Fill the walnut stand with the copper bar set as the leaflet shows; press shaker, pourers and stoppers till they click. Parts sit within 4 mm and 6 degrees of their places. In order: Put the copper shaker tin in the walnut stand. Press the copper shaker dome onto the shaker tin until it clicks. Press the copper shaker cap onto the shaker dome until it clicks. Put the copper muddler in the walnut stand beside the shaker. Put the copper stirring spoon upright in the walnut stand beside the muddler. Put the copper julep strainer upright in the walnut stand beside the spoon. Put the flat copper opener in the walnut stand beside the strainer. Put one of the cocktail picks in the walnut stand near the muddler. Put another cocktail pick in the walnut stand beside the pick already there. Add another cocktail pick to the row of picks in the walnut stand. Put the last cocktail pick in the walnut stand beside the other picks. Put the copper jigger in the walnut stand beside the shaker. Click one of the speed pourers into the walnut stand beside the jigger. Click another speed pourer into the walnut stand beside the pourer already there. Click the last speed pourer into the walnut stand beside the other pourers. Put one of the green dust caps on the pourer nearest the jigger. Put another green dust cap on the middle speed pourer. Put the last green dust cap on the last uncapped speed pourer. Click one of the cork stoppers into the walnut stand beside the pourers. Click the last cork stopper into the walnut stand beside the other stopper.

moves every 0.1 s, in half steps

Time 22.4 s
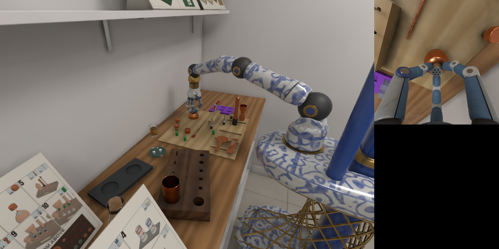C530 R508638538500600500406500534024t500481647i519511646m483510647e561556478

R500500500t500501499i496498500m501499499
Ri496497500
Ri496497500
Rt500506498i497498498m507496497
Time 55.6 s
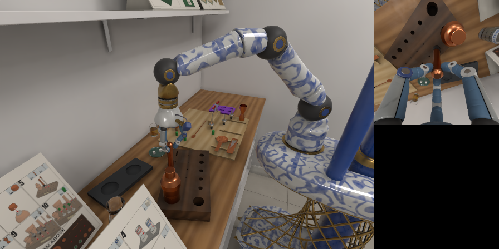C530 R483600387499600501402499483018t500484646i516509646m486509646e561521409

R500504500
hold
hold
hold
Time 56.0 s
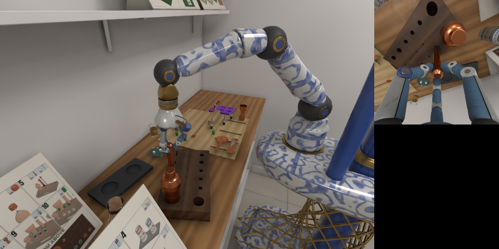C530 R483601387499600501402499483018t500484646i516509646m486509646e561521409

hold
R500508500
R500520500
R500530500
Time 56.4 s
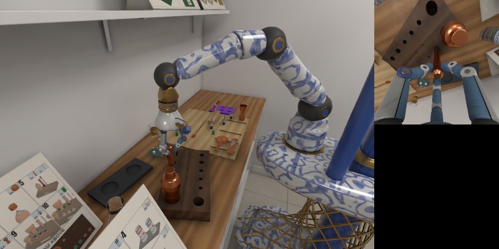C530 R483604387499600501402499483018t500484646i516509646m486509646e560521409

R500534500
R500530500
R500524502
R500514502
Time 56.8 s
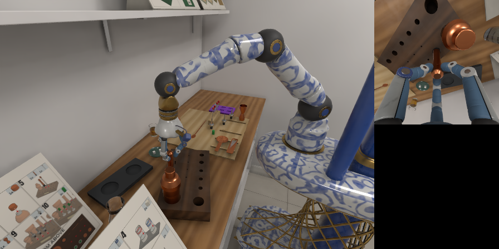C530 R483610387499600501402499483018t500484646i516509646m486509646e559523409

hold
hold
Rt500505498i493496497m506496497
Rt500499500i499500500m501500500
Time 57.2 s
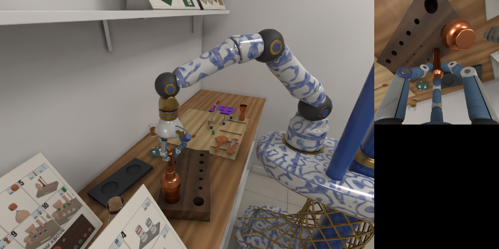C530 R483610387499600501402499482019t500483646i516509646m485509646e559523409

Ri501500500m499500500
Rt500499500i501501500m499501500
Rt500498500i502501500m498501500
Rt500497500i502501500m498501500
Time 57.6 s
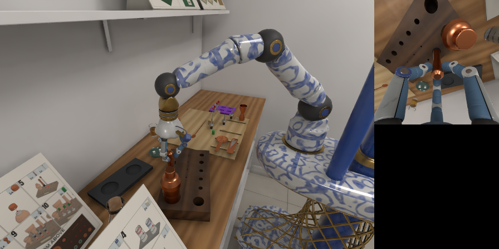C530 R483610387499600501402499482024t500481646i518511647m483510647e559523409

Rt500496500i503502500m497502500
Ri502501500m497502500
Rt500497500m497501500
hold
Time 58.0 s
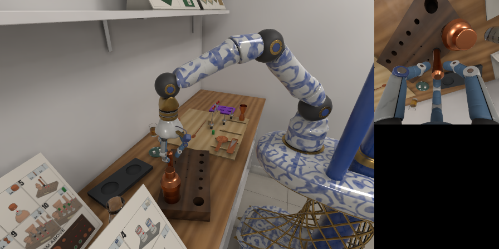C530 R483610387499600501402499482030t500477646i520512647m480512647e559523409

hold
hold
R500490500
R502476500
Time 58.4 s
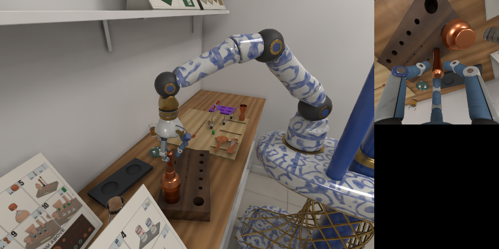C530 R483609387499600501402499482031t500476647i520512647m479512647e559523409

R502454502
R503440508
R507442523
R511454537
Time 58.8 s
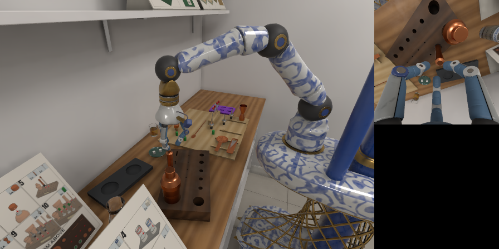C530 R484598389498600501402498482031t500476647i520512647m479512647e562519410

R515472548
R515488548
R511496537
R507500523
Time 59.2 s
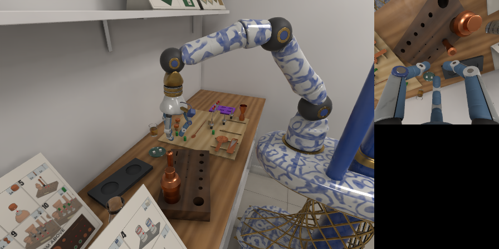C530 R486595399498600500402499482031t500476647i520512647m479512647e565515415

hold
R503500504
hold
hold
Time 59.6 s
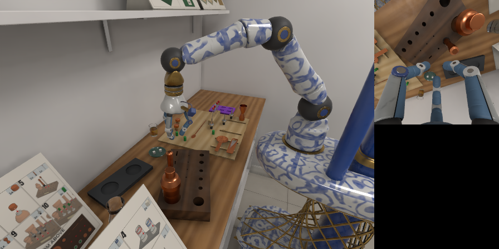C530 R487595400499600501402499483031t500476647i520512647m479512647e566515415

Rt500499500
Rt500491503i507504503m493504503
Rt500473506i524514505m476513505
Rt500459504i540523503m460523503
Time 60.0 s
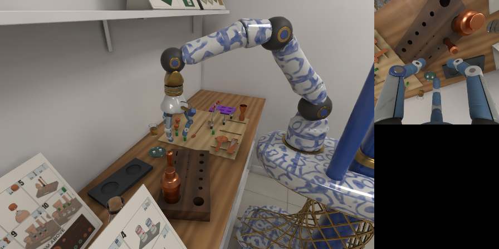C530 R487595400499600501402499483064t500458652i534520651m466520651e566515415

Rt500455497i542524497m458524497
Rt500469495i529517495m471517495
Rt500481495i515509495m485509495
hold
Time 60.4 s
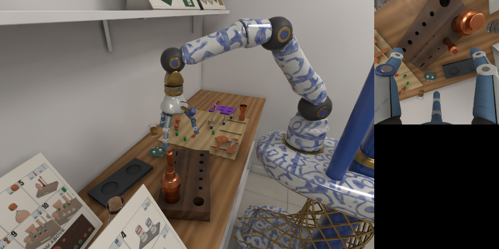C530 R487595400499600501402499483142t500419647i570540647m430540647e566515415

hold
R503502510500506500500t500506500i498499500m502499500
R507504523500512500500t500514500i493496500m507496500
R512508543500522500500i490494500m510494500
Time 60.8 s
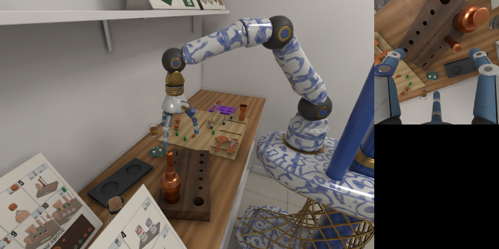C530 R487595402499600501401499487139t500424647i568539647m432539647e567514416

R516512560500530500500t500510499i491495499m509495499
R522514572500536500500t500506499i491495499m509495499
R522514576500538500500t500505500i490494500m509495500
R522516576500540500500t500504500i489494500m510494500
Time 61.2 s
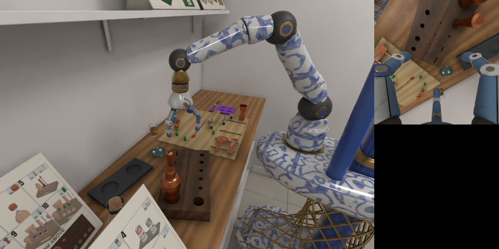C530 R492599418499600501401499515110t500436646i554531647m446531647e570511420

R522518576500538500500t500505500i489494500m511494500
R522518576500538500500t500507500i490494500m510494500
R522518576500540498500t500508500i490494500m510494500
R522520576500540498500t500508500i489494496m510494497
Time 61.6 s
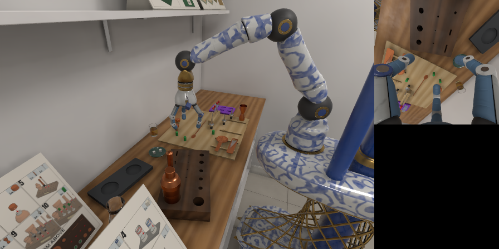C530 R497603434500600501409499542085t500444646i541524646m458524647e572510424

R522522576500538500500t500508500i490494492m510494493
R525524577500538500500t500509500i490494488m510494489
R524524575500538500500t500509499i490494490m511494489
R522526576500540500500t500512494i490494494m510494493
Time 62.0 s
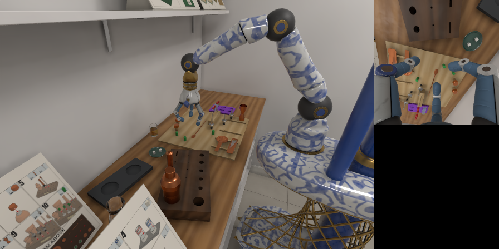C530 R502608450500600500425499566057t500455646i528516634m472516635e573510429

R522526576500538500500t500512490i490494498m510494497
R522528576500538500500t500512488i491495499m508495499
R522530576500538500500t500511491i495497499
R522532576500538500500t500508496i495497500m505497500
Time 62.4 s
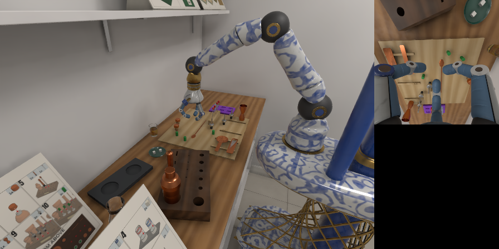C530 R506614466500600500446500584032t500471633i518511633m481511633e571512434

R523536578500538500500t500506499m504498500
R522540576500538500500t500505500
R522548576500540500500t500505500
R522558574500538500500t500507500
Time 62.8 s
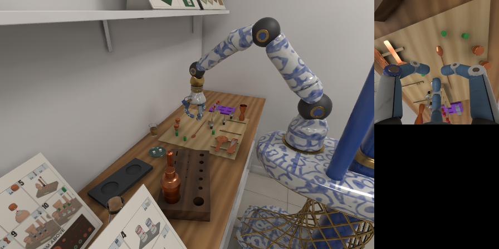C530 R511623482500600500473500596023t500477633i516509633m484509633e567516440

R522568570500536502500
R517572554500526502500t500501500i498499499m502499499
R511568535502516500500t500501498i495497497m505497497
R504552516502508500500t500501500i500500499m501500500
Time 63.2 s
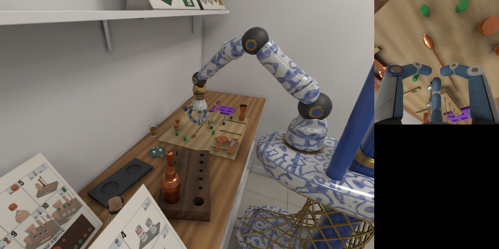C530 R514637491500600499489501599018t500481632i514508632m486508632e562524448

R501534504i501501500
Rm498501501
R500504500
hold
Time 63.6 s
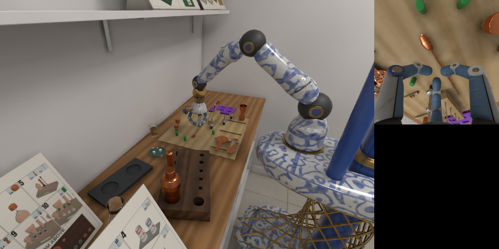C530 R514641492500600500490500599019t500482633i515509632m485509632e560526449

hold
hold
hold
hold
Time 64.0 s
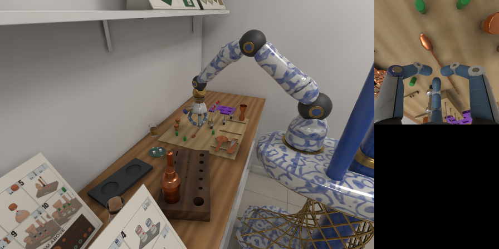C530 R514641492500600500490500599019t500482633i515509632m485509632e560526449

hold
hold
hold
hold
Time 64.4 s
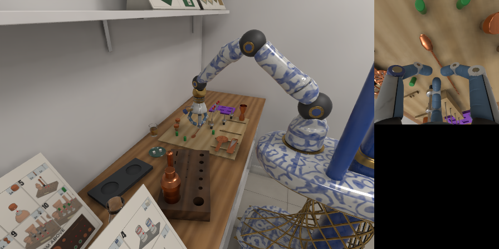C530 R514641492500600500490500599019t500482633i515509632m485509632e560526449

hold
hold
hold
hold
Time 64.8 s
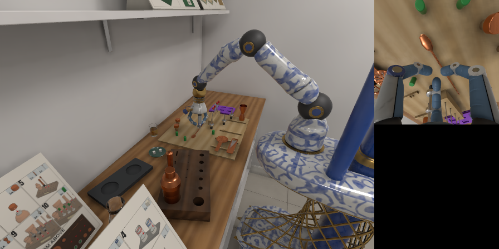C530 R514641492500600500490500599019t500482633i515509632m485509632e560526449

hold
hold
R500502500
R500506502
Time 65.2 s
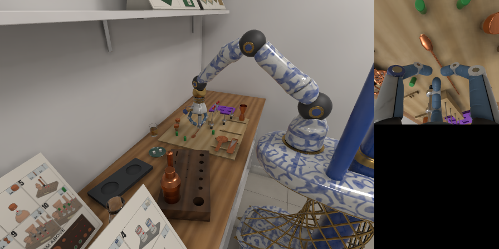C530 R514641492500600500490500599019t500482633i515509632m485509632e560526449

R500510502
R500512502
R498514502
R498514502
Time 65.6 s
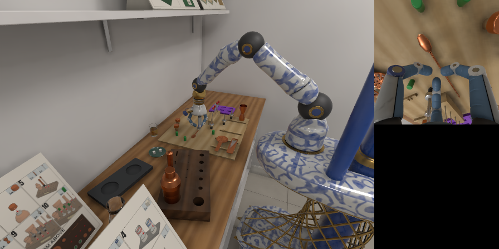C530 R514644492500600500490500599019t500482633i515509632m485509632e559528450

R500516502
R500516502
R500516502
R500516500
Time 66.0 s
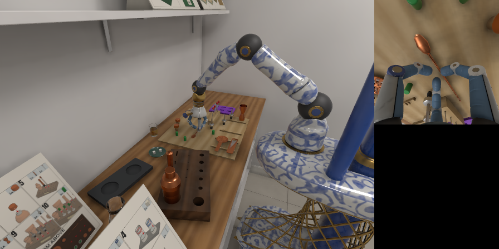C530 R514648493500600500490500599019t500482633i515509632m485509632e558530451

R502518500
R502516500
R500514500
R500512500
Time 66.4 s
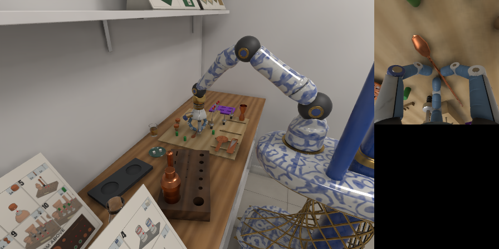C530 R514651492500600500490500599019t500482633i515509632m485509632e557532452

R500510500
R500508500
hold
R500504502
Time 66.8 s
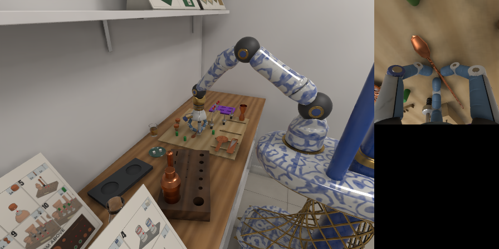C530 R514652492500600500490500599018t500482632i515509632m485508632e556532452

hold
Rm499501501
Rt500500501
Ri501500501
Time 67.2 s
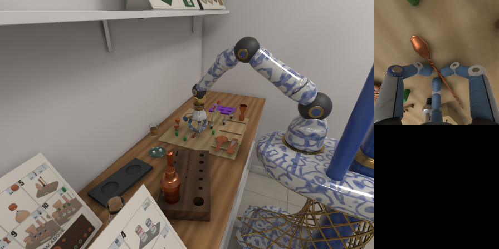C530 R514652492500600500490500599018t500482632i515509632m485508632e556532452

hold
Rt500501501i500500501m500500501
R500502500t500505501i496498501m503498501
R500500500
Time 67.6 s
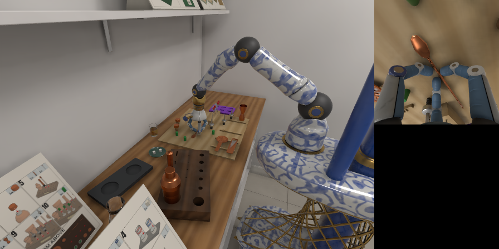C530 R514652492500600500490500599016t500484632i514508633m486508632e556532452

R500500500t500504500i496497500m504498500
Rt500504500i495497500m505498500
Rt500505500i495497500m505498500
Ri495497500m504497500
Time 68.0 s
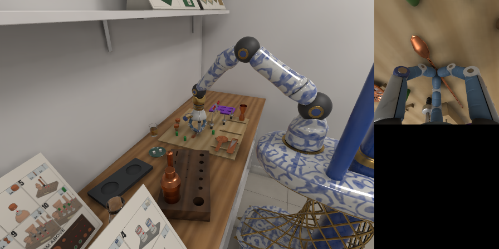C530 R514652492500600500490500599005t500490633i509505634m491505633e556532452

Rt500505500i500500499m505497500
Rt500506499m505497499
Rt500503498i496497497m503499497
R500492502t500503497i493495496m504498496
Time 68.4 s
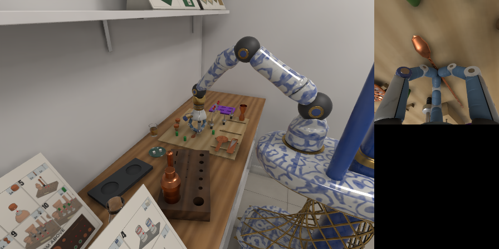C530 R514652492500600500490500599002t500492634i510506633m493504633e556532452

R500480502
R495462495t500503497i493496496m505498496
R486446486i492495495m505498495
R466448470
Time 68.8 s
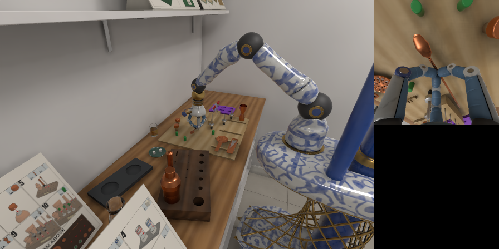C530 R512643491500600500490500599002t500492633i509505633m492503633e558528450

R447460455
R440478448
R445492453
R461500465
